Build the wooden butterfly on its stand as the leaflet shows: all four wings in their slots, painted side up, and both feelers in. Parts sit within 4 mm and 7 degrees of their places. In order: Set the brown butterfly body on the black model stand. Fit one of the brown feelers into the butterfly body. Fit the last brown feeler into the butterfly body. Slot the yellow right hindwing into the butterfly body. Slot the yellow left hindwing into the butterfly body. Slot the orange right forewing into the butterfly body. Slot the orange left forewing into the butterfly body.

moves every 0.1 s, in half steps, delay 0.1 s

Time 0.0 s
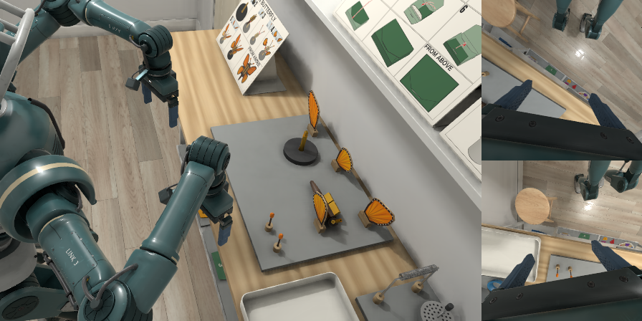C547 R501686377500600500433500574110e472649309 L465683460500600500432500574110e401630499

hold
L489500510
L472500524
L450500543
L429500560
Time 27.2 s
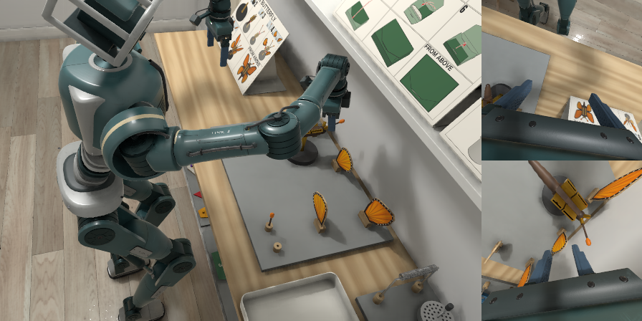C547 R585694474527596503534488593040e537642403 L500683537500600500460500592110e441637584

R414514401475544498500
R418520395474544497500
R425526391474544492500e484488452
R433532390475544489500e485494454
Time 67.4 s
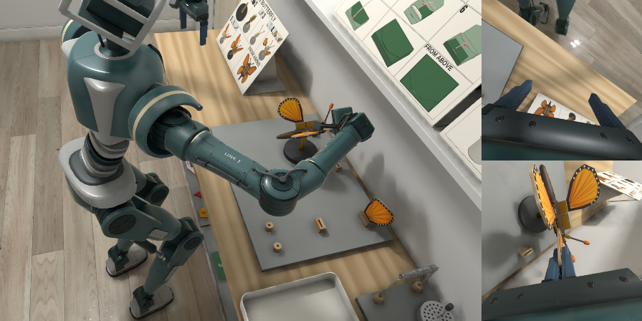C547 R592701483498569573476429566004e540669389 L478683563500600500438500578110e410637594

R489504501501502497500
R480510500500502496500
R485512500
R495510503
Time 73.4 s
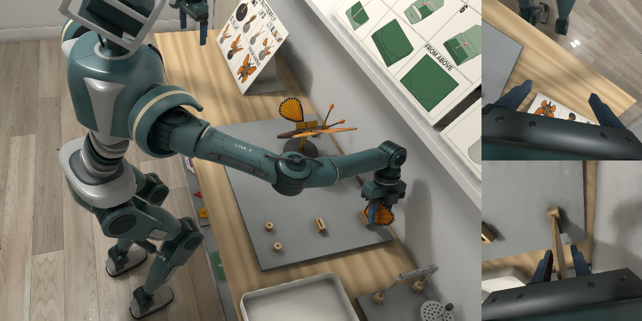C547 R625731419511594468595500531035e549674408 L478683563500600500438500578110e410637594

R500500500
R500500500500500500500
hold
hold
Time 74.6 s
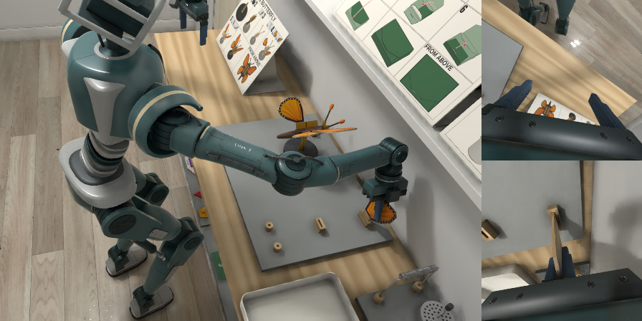C547 R625727419511594469595499532004e549673407 L478683563500600500438500578110e410637594

R500484500
R500494500
hold
hold
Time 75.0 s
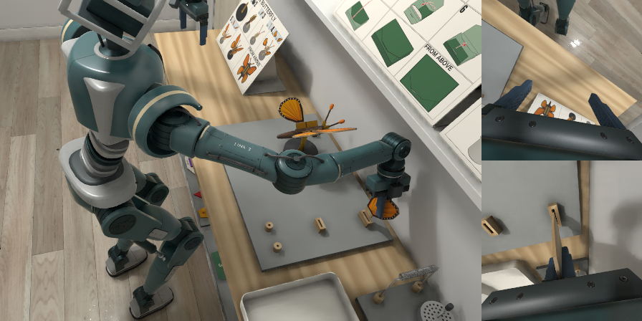C547 R625723419511594469595499532004e549672407 L478683563500600500438500578110e410637594

R493494514497486499500
R487484528493470499500
R475458547487456500500
R465432563483446501500
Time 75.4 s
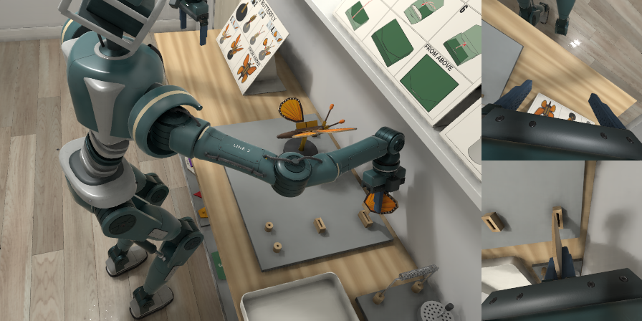C547 R623721423517593467589500546004e548671404 L478683563500600500438500578110e410637594

R459420574481440502500
R456416576478440501500
R456420580475444503500
R456422586472446502500
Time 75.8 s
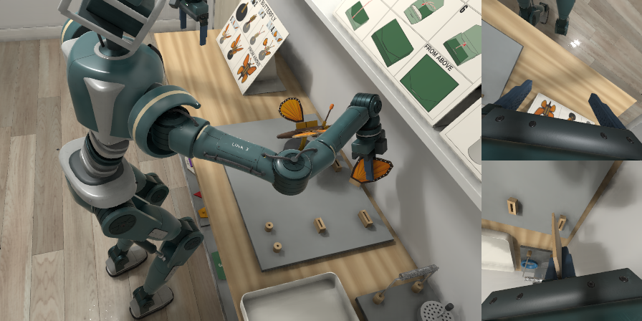C547 R613701442534587463556513582004e548666404 L478683563500600500438500578110e410637594

R456430591470446503500
R454436596469448505500e512456554
R455444603468450506500e508432565
R455452607467452504500e501416577
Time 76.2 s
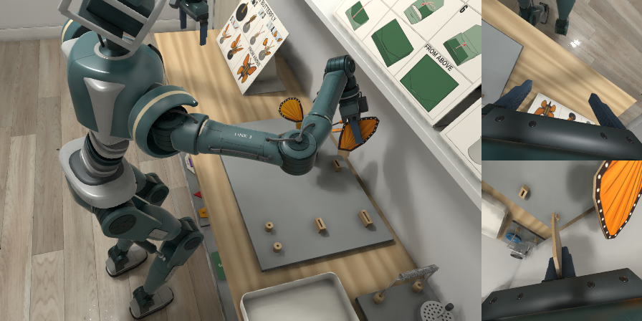C547 R603686463547579460520535592004e551656416 L478683563500600500438500578110e410637594

R457466611465454505500e492418587
R458478612465458505500e484422602
R459492616468460506500e473426612
R461506615469466505500e466448617
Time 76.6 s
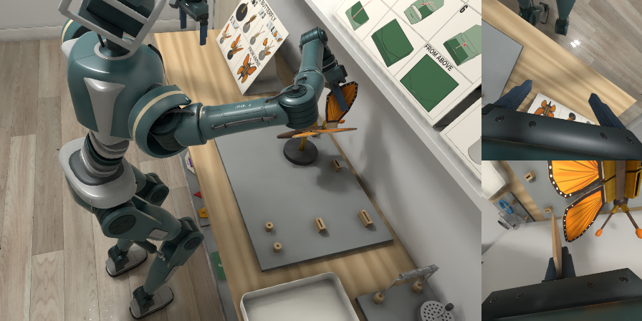C547 R595681485556571457493556583004e550642431 L478683563500600500438500578110e410637594

R465522614476474505500e471488617
R468540607483482506500
R475560598489490505500
R482572579
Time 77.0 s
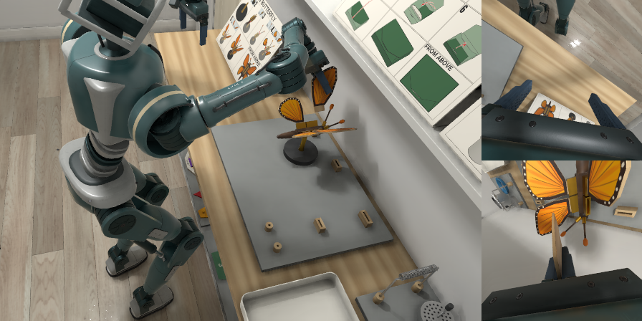C547 R588688509560566455477569569004e544638457 L478683563500600500438500578110e410637594

R493566541500500500500
R503552507500500500500
R506528495
hold
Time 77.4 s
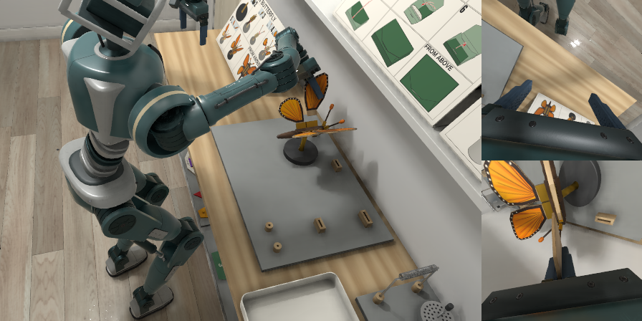C547 R587701516560565455476569568004e541647469 L478683563500600500438500578110e410637594

R499500498
hold
R500500500
R498502501
R495506503
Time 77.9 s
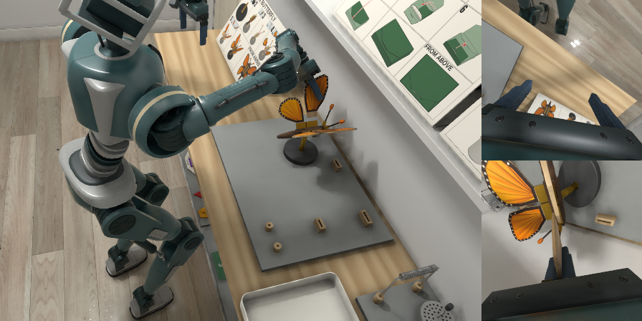C547 R587701516560566455476569568004e542647469 L478683563500600500438500578110e410637594

R495510503
R497512499
R500512496
R502508495
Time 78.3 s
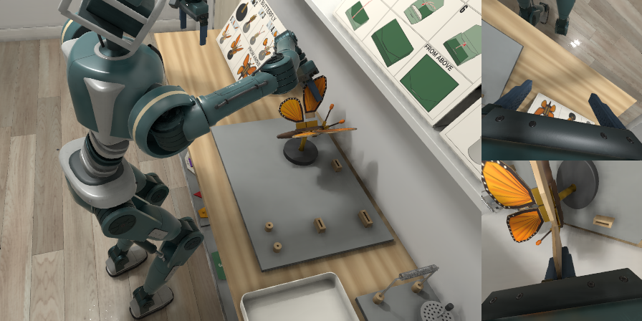C547 R586703516560566455476569568004e542648469 L478683563500600500438500578110e410637594

R502506495
R503508492
R505510491
R504512489
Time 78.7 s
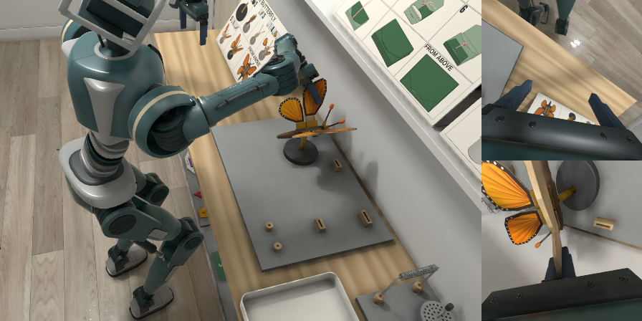C547 R587705515560566455476569568004e542649468 L478683563500600500438500578110e410637594

R504510489499502498500
R503508492497504499500
R502506495
R501506497497502499500
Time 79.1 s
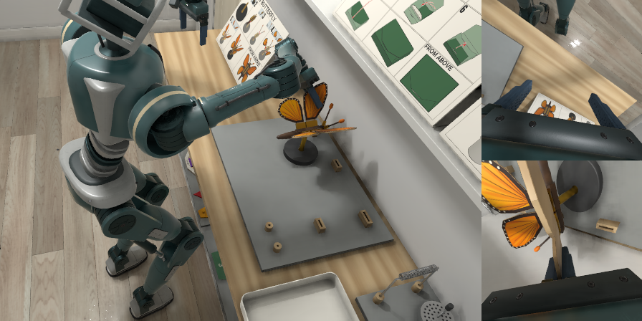C547 R588707513560565453477570568004e543650467 L478683563500600500438500578110e410637594

R500504500495502498500
R499502503493500499500
R499500503495500498500
R498500501
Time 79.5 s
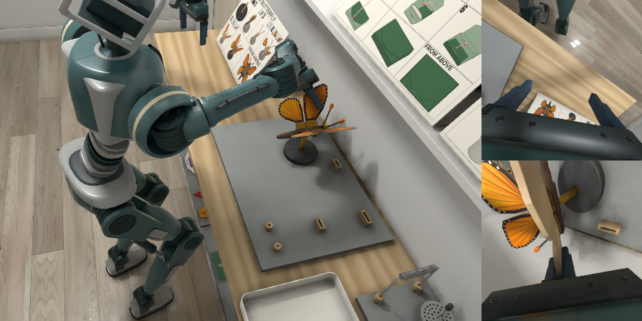C547 R588708513561562450478573565004e542651469 L478683563500600500438500578110e410637594

R498500501500500500500
hold
hold
hold
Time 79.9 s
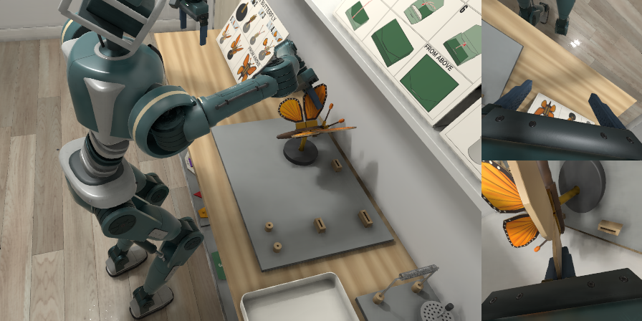C547 R588708513561562450479573565004e542651469 L478683563500600500438500578110e410637594

R500500500500500500531
hold
hold
hold
hold
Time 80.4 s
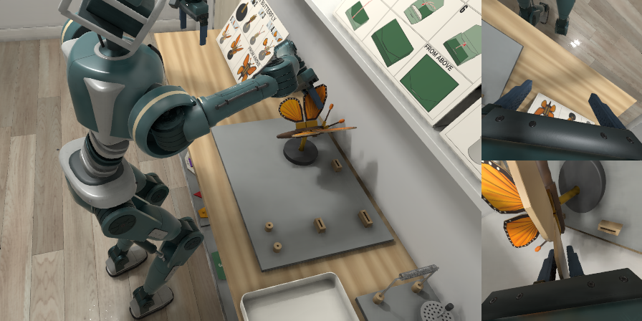C547 R588708513561562450479573565025e542651469 L478683563500600500438500578110e410637594

hold
R496492506
R491478519
R487462535
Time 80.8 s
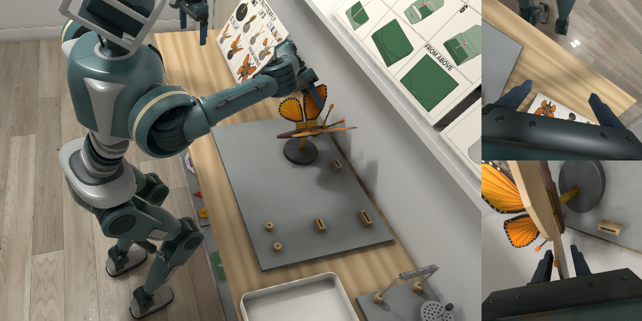C547 R587707514561562450479573565035e541650471 L478683563500600500438500578110e410637594

R482450546
R466452549502500504500
R439464544505500506500
R413482536515500517500e484470508
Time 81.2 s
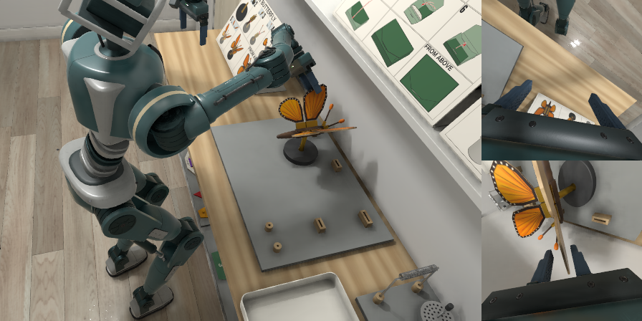C547 R583698523560563450478573565035e536648477 L478683563500600500438500578110e410637594

R393502530529500535500e499460483
R382512526537500547526e515466460
R376518523542500553500e528484452
R380516521540502552500
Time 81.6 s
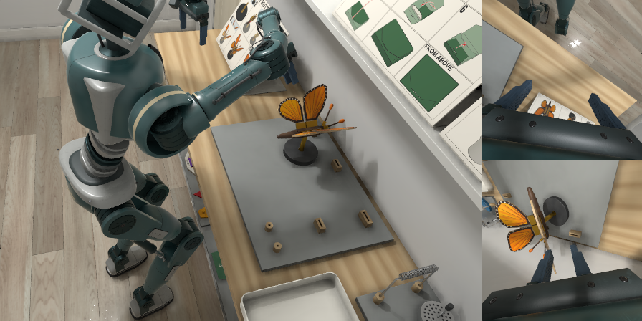C547 R557697531540586468461548579040e537641472 L478683563500600500438500578110e410637594

R386512520536502549500
R403508519528500537500
R429504513521500526500
R458502509511502515500
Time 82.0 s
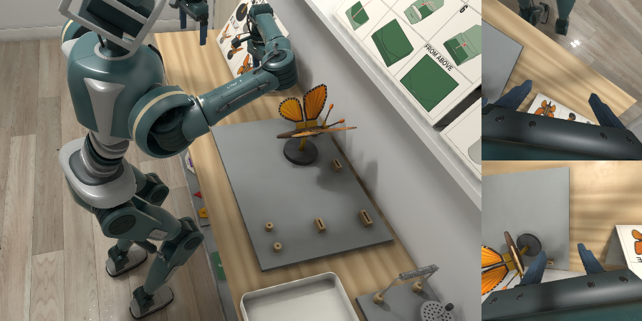C547 R534700535511599491452513586061e542643465 L478683563500600500438500578110e410637594

R482502504
hold
hold
hold
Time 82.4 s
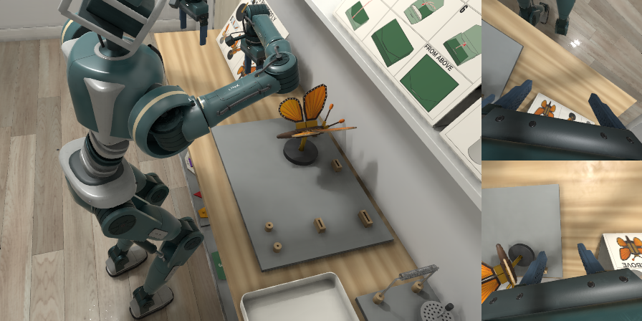C547 R531700536507600494452509587061e542644465 L478683563500600500438500578110e410637594

hold
hold
hold
hold
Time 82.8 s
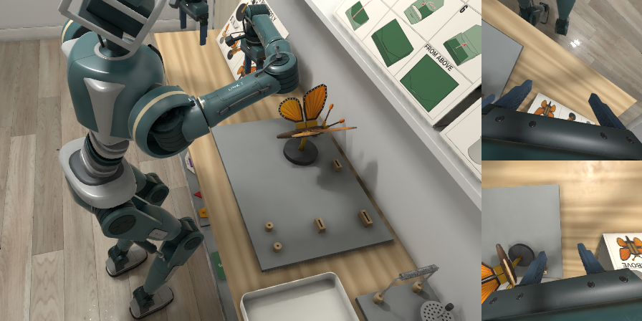C547 R531700536507600494452508587061e542644465 L478683563500600500438500578110e410637594

hold
hold
hold
hold
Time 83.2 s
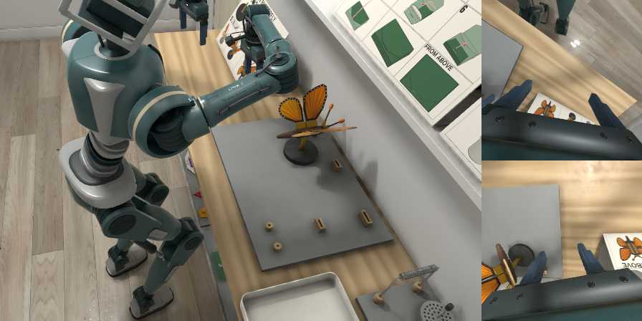C547 R531700536507600494452508587061e542644465 L478683563500600500438500578110e410637594

done
